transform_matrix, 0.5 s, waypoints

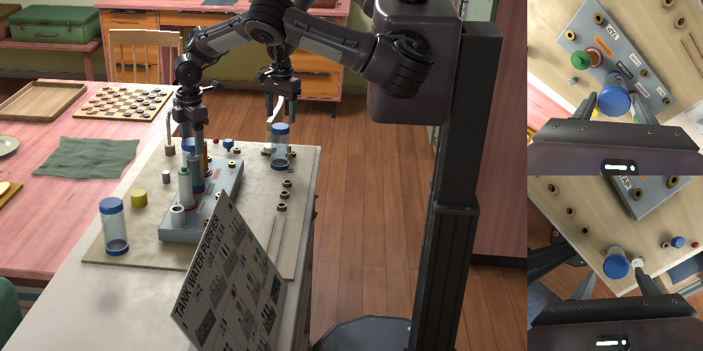R 383 -183 180, 0 0 -100, 86 -51 0, 71. L 591 51 185, 0 0 -100, -67 74 0, 66. Base. Camera 179 1505 922, 13 -86 -49, -99 -15 0
right matrix: 0.508 0.862 -0.002 0.383 0.862 -0.508 0.004 -0.183 0.002 -0.004 -1.000 0.180; gripper: 0.071
left matrix: -0.744 -0.668 0.000 0.591 -0.668 0.744 0.002 0.051 -0.001 0.002 -1.000 0.185; gripper: 0.066
base: 0.000 0.000 0.000

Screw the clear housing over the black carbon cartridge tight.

right matrix: 0.507 0.862 -0.002 0.383 0.862 -0.507 0.005 -0.183 0.003 -0.005 -1.000 0.179
left matrix: -0.331 -0.944 -0.004 0.592 -0.944 0.331 0.004 0.050 -0.003 0.005 -1.000 0.185
